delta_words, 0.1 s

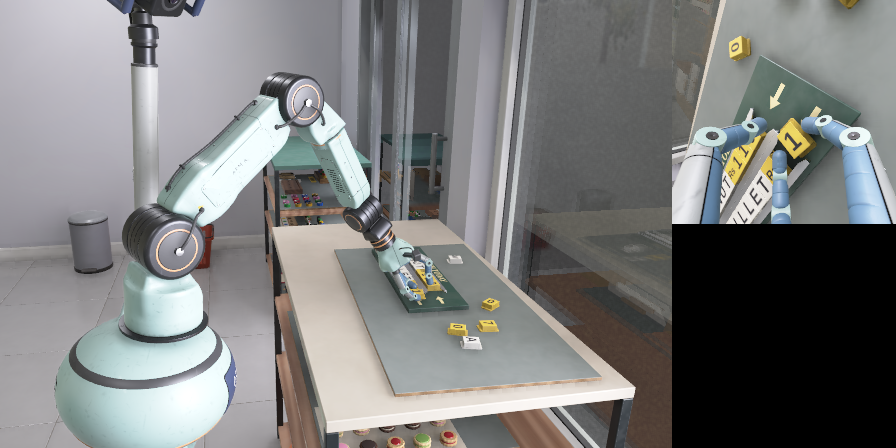R 214 610 1366, 58 81 8, -80 59 -9, 44, tips 0 -30 147, 27 15 147, -27 9 145. Base. Camera 658, 0 31 95, 100 -1 0

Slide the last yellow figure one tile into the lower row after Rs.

R down 4 away 1 tipnear 1 open 10t500500500i500500500m491516503 B500500500
